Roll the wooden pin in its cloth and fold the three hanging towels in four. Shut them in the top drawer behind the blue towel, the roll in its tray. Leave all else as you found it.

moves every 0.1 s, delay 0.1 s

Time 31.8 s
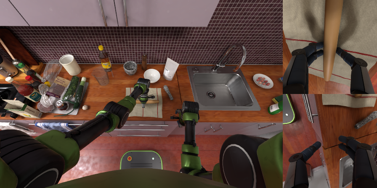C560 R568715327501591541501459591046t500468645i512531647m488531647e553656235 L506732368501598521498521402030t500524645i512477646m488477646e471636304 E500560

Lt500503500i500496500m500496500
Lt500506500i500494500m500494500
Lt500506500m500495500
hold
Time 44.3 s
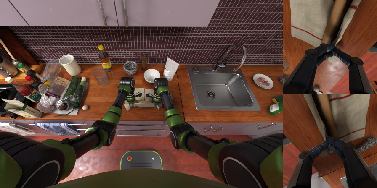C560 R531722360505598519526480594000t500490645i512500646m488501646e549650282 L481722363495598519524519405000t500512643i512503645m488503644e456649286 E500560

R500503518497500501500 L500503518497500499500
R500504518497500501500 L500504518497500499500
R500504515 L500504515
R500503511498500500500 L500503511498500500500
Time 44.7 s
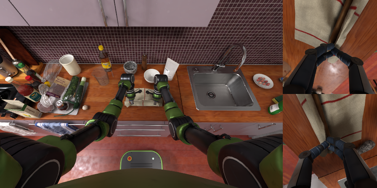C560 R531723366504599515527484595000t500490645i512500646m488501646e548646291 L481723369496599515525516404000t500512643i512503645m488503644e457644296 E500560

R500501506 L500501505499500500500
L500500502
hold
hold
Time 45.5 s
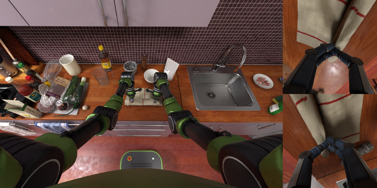C560 R531724370504599513527486595000t500490645i512500646m488501646e547643296 L481724372496599513525514404000t500512643i512503645m488503644e458640301 E500560

R499506508500500501500 L500506508
R500507507 L500506508
R500507507 L500507506
R500508506 L500507505
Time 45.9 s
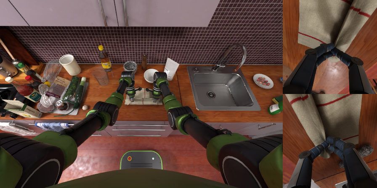C560 R531726373504599513527486595000t500490645i512500646m488501646e547640301 L481726375496599513525514404000t500512643i512503645m488503644e459637306 E500560

R500508504 L500508504
R500505502
R500502501
L499500499
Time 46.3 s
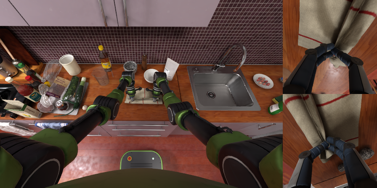C560 R531729375503599513527486595000t500490645i512500646m488501646e546637305 L481729377496599513525514404000t500512643i512503645m488503644e460632311 E500560

hold
hold
hold
Lt500483491i500513492m500509494
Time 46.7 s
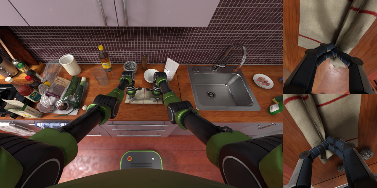C560 R531729375503599513527486595000t500490645i512500646m488501646e546637306 L481729378496599513525514404000t500512643i512503645m488503644e460632312 E500560

L499498500t500495497i500497498m500495499
Lt500509501i500481501m500484502
L499497501t500515503i500476502m500478503
L499495501t500516503i500475502m500476503
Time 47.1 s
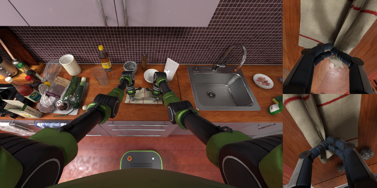C560 R531729375503599513527486595000t500490645i512500646m488501646e546637305 L481729378496599513525514404004t500515643i512493645m488494644e461631312 E500560

L500493501501499500500t500510502i500486501m500485502
L500492500502500500500t500506501
L500491498t500502500i500499500m500498500
L500488496502502500500t500499500
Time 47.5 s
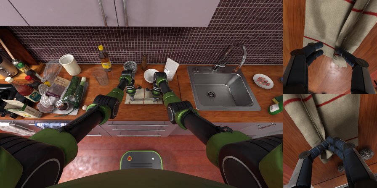C560 R531729375503599513527486595000t500490645i512500646m488501646e546637305 L481727379496599514525515404035t500528646i512475646m488475647e460632311 E500560

L500486493503503500500
L500484491503504501500
R500499498 L499485490503504501500
L499489492
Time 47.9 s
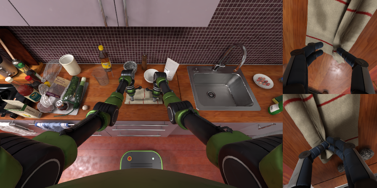C560 R531729375503599513527486595000t500490645i512500646m488501646e546637305 L481723377496598518522518404034t500526645i512475646m488475647e459638305 E500560

L500494495
hold
hold
hold
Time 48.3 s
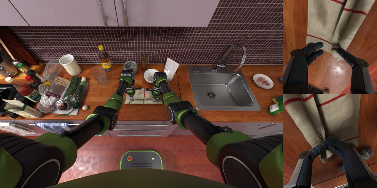C560 R531729375503599513527486595000t500490645i512500646m488501646e546637306 L481721376496598519520519404034t500526645i512475646m488475647e459640301 E500560

hold
hold
L500498497
hold
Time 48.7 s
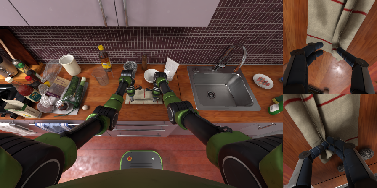C560 R531729375503599513527486595000t500490645i512500646m488501646e546637305 L481721376496598519520519404034t500526645i512475646m488475647e459640301 E500560

hold
hold
hold
R500499499t500522488i500485491m500485491 L500500498500501500500t500508500i500492500m500491500
R500499500t500500497i500508499m500507499 L500500497t500517500i500483500m500483500
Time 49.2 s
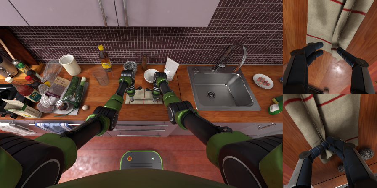C560 R531729375503599513527486595000t500490645i512500646m488501646e546637305 L481721376496598519520519404035t500527646i512475646m488475647e458641301 E500560

R500499501t500478501i500534501m500527501 L501500496499502500500t500517500i500483500m500483500
R500498501500499499500t500469502i500541501m500540501 L501500496499502500500
R500497501t500464501m500535501 L501500496499503500500
R500496501t500472498i500518499m500521499 L501500495499503500500
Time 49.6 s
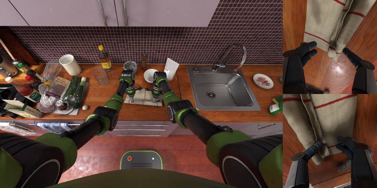C560 R531729376504599513526486595046t500468646i512532648m488530648e546636306 L481721375497598518518518403069t500544646i512458646m488458647e459641301 E500560

R500495501501500500500t500487498 L501500494499503500500
R500493500502499500500t500498499 L501500493499503500500m500499500
R500492500t500505501 L501500493499504500500
R500492499502498499500t500505501 L501501493498504500500
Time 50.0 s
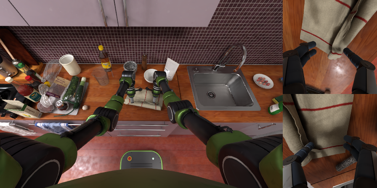C560 R531727376504599514526485596076t500450645i512544647m488544647e546636306 L482721373497599517514517402071t500545646i512457646m488457647e459641300 E500560

R499491497502497499500 L501502494498503500500
R499491495502496500500 L501503495497503499500
R499490493502496500500 L501503495
R499490491502495500500 L501504495497502499500
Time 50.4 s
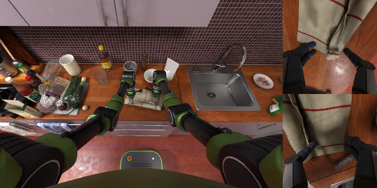C560 R531725376504599517522483596072t500454645i512544647m488544647e546639303 L482722372499599514510514402071t500545646i512457646m488456647e459641300 E500560

R499490491502495499500 L501505495497502500500
R499493490501495499500 L501507496497502500500
R499496491500495500500 L501510497
R499499492499496500500 L500513498498501500500
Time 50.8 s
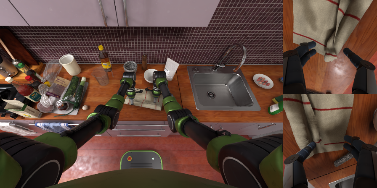C560 R530722373503598518516481597072t500454645i512544647m488544647e546642298 L483724370499599511508511401071t500545646i512457646m488456647e460639302 E500560

R499500493499496500500 L500514499498500500500
R499502493498496500500 L500515499498500500500
R499502492498496500500 L500515499498500499500
R500502492498497500500 L499514497
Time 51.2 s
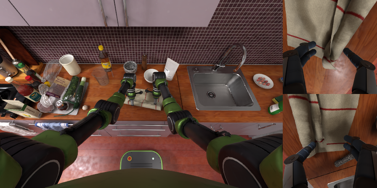C560 R530722371502599517512483598072t500454645i512544647m488544647e546643296 L483730370499600508508508401071t500545646i512457646m488456647e461636307 E500560

R500502494 L499509497499500500500
R500501496
L500500498
hold
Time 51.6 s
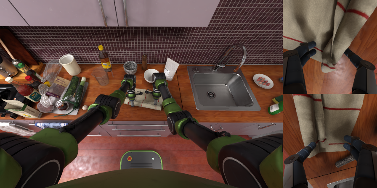C560 R530723370502599516510484598072t500454645i512544647m488544647e546644295 L483733370499600507508507401071t500545646i512457646m488456647e462631311 E500560

hold
hold
hold
R500496498501501500500t500503500i500498500m500498500 L499498497500501500500t500498500i500503500m500503500
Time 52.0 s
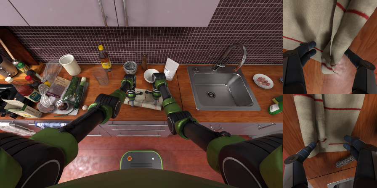C560 R530723369502599516510484598072t500454645i512544647m488544647e546644295 L483733370499600507508507401071t500545646i512457646m488456647e462631312 E500560

R500493496502502500500t500505500i500495500m500495500 L499498496500502500500t500495500i500505500m500505500
R500491490503505500500t500505500 L500498495500503500500m500505500
R500490485503507500500t500505500i500495500m500495500 L500498495500504500500m500502500
R500494478503508500500t500505500i500495500m500495500 L500498495500504500500t500489498i500509499m500509499
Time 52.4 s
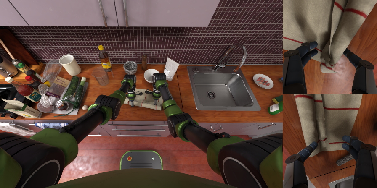C560 R530721368503598518513482597063t500459645i512540647m488540647e547645292 L483733369499600507505507400063t500541646i512461646m488461647e462632311 E500560

R500497474502508500500i500497500m500497500 L500498495500504500500t500495500i500503500m500504500
R501501472501508500500t500512498i500491499m500491499 L499499495500504500500t500501500i500499500m500499500
R501504474500508500500t500504500i500496500m500496500 L499499496500504500500
R501509480497506501500t500498500i500501500m500501500 L499499496500504500500
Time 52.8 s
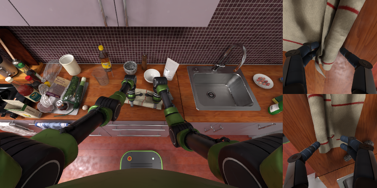C560 R530721360504598520522480595048t500468645i512533646m488533646e548650283 L483733369500600507500507400056t500537645i512464646m488464646e462633310 E500560

R500513488495504502500t500495501i500503500m500503500 Lm500499500
R500515493494503502500i500502500m500502500 L500499497500503500500
R500515497494502502500
R500514498494501501500 L500499498500502500500
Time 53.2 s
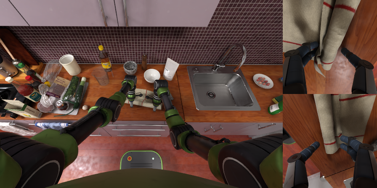C560 R530725356504599514528485595053t500464646i512535646m488535646e549651281 L483733368500600507497507400059t500539645i512462646m488462646e462634309 E500560

R500513499495500501500 L500499497501502500500
R500512498496500501500
R500511498496500501500
R500509499497500501500 L500498498500501500500
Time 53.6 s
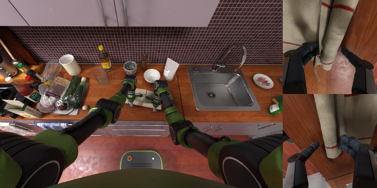C560 R530730355502600508528491596054t500464646i512535646m488535646e549649285 L483733368500600507495507400059t500539645i512462646m488462646e462635308 E500560

R500508499497500501500
hold
L499499498
hold
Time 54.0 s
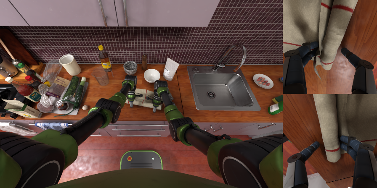C560 R530732355501600505528495596054t500464646i512535646m488535646e548647288 L483733368500600507494507400059t500539645i512462646m488462646e462635308 E500560

hold
hold
hold
hold
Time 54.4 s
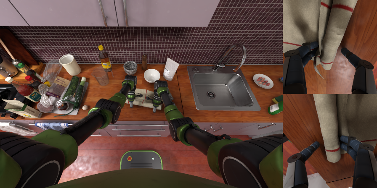C560 R530733355501600505528495596054t500464646i512535646m488535646e548647289 L483733368500600507494507400059t500539645i512462646m488462646e462635308 E500560

hold
hold
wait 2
R500500500t500503500i500498500m500498500 L500499498t500498500i500502500m500502500
Rt500505500i500495500m500495500 Lt500495500i500505500m500505500
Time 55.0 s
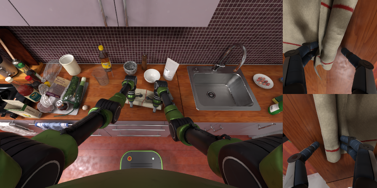C560 R530733355501600505528495596053t500464646i512535646m488535646e548647289 L483733368500600507494507400059t500539645i512462646m488462646e462635308 E500560

R500500501t500505500
R500500501t500505500i500495500m500495500 L500499498t500495500i500505500m500505500
R500500502t500505500i500495500m500495500 L500500498500500499500t500495500i500505500m500505500
Rt500505500i500495500m500495500 Lt500495500m500505500
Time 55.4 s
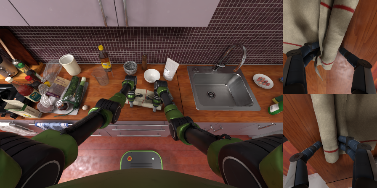C560 R530733356501600505528495596042t500470646i512529647m488529646e548647289 L483733368500600507494507400048t500533645i512468646m488467646e462635308 E500560

R500500501t500505500i500495500m500495500 Lt500495500i500504500m500505500
Rt500505500i500495500m500495500 Lt500495500i500504500m500505500
Rt500505500i500495500m500495500 Lt500495500i500504500m500505500
Rt500506500i500495500m500495500 Lt500496500i500504500m500505500
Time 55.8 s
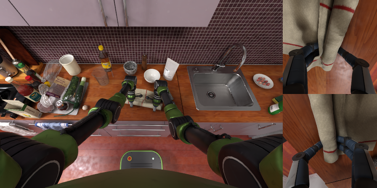C560 R530733357501600505528495596032t500475646i512523646m488525647e548647290 L483733367501600507494507400037t500527645i512472646m488473647e462635308 E500560

Rt500506500i500495500m500494500 Lt500496500i500504500m500505500
Rt500502499 Lt500495500i500504500m500505500
Ri500494500m500498499 Li500504500m500505500
Rt500507498i500497499m500495498 Lt500499500i500505500m500501500
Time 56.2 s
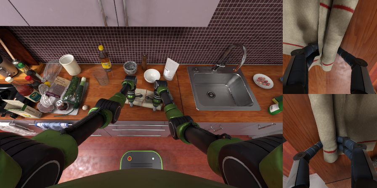C560 R530733357501600505528495596030t500475647i512522647m488523648e548647290 L483733367501600507494507400032t500525646i512475647m488476647e462635308 E500560

Rt500513496i500493497m500492497
Rt500517495i500490496m500488497 Li500506500m500500499
Rt500517494i500488496m500487496
Li500507499
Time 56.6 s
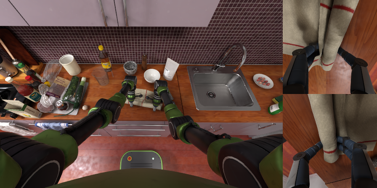C560 R530733357501600505528495596029t500477646i512521647m488524647e548647290 L483733367501600507494507400032t500526646i512477647m488476647e462635308 E500560

Li500507499
Lt500496499i500504499m500501500
Ri500489497 Lt500491497i500507497m500505499
R500499498 Lt500486495i500511496m500509498
R500499497 L499498495t500485495i500513496m500510497
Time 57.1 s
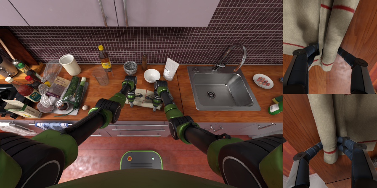C560 R530733357501600505528495596027t500478645i512521647m488523647e548647290 L483733367501600507494507400031t500525646i512477647m488477646e462635308 E500560

R500499496501499500500 L499498493500499500500
R500498494501497500500 L499498489500498500500
R500498493501496500500 L499498487501496500500
R500499492501496500500 L499499485501496500500
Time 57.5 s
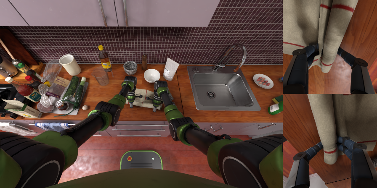C560 R530733356501600506527494596026t500479645i512521647m488523647e548647289 L483733365501600507495507400029t500524645i512477647m488478646e461637305 E500560

R500499491501496500500 L499498484501496500500
R500499492501496499500 L499498484500496500500
R500499492501496499500 L499499484500495500500
R500499492501496500500 L499499484500495500500
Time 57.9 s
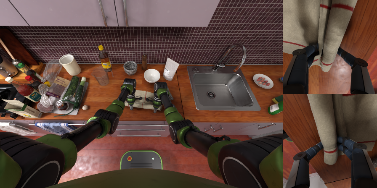C560 R530733353501600507522493597026t500479645i512521647m488523647e548649286 L482733360500600508500508400029t500524645i512477647m488478646e459643298 E500560

R500499491500496500500t500510498i500492498m500490498 L499499484500495500500
R500499492500496500500t500506499i500495499m500493499 L499498484501496500500
R499499492501497500500m500493498 L499499484501496501500
R499499492501497500500t500507498 L499499484501496501500
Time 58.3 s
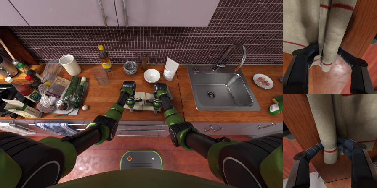C560 R530733351501600507518493598027t500479645i512521647m488524647e549650283 L482733356500600508505508400029t500524645i512477647m488478646e458646291 E500560

R500499491501497500500 L499499485500496500500
R500498492501496500500 L499499484500495500500
R500499492501496499500 L499499485500495500500
R500499493 L499499486500496500500
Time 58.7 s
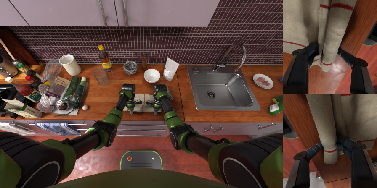C560 R530733349501600509513491599027t500479645i512521647m488524647e549651280 L482733350499600509510509401029t500524645i512477647m488479646e456650284 E500560

R500499494500498500500 L499499489500497500500
hold
R500499498500499500500
hold
